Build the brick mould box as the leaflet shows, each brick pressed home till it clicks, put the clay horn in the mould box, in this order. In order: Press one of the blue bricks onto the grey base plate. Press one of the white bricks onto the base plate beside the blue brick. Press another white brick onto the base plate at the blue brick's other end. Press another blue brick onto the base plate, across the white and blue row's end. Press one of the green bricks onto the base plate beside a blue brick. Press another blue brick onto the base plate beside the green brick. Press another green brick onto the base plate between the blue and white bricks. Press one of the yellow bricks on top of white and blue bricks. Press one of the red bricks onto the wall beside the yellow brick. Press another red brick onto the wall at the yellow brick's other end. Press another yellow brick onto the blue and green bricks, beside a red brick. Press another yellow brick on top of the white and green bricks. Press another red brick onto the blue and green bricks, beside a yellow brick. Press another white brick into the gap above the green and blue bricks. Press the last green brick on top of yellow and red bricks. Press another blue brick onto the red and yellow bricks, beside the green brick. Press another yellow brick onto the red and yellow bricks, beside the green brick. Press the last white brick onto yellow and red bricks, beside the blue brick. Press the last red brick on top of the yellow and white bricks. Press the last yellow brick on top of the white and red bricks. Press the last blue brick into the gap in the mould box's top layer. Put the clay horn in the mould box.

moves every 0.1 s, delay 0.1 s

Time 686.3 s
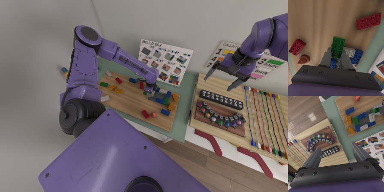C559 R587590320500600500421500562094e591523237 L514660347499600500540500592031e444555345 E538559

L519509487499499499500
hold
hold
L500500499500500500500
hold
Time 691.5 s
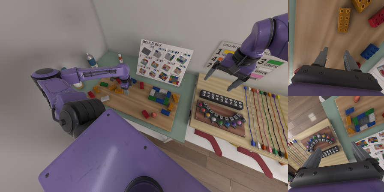C559 R587590320500600500421500562094e591523237 L467659358502600500518500598052e397584315 E538559

L448509512500493502500e490522465
L462511509500494502500e494513478
L477510505
L489506503500497501500
hold
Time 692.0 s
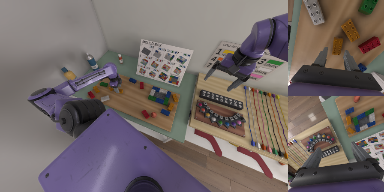C559 R587590320500600500421500562094e591523237 L448662362500600500509500600052e392595301 E538559

hold
hold
L500508501500498500500
L500516501500496500500
L500520501
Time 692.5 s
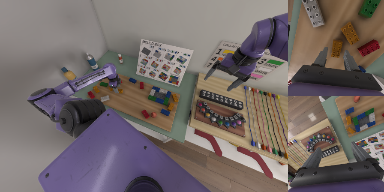C559 R587590320500600500421500562094e591523237 L447664363500600500507500600052e392595301 E538559

L500519501
L500514500
L500510500
hold
hold
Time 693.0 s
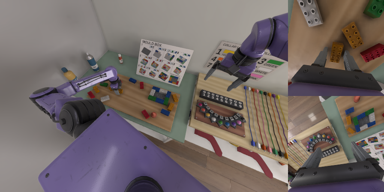C559 R587590320500600500421500562094e591523237 L447670363500600500504500600052e392595303 E538559

hold
L500500500500499500460
L500500500500499500460
L500500500500500500462
hold
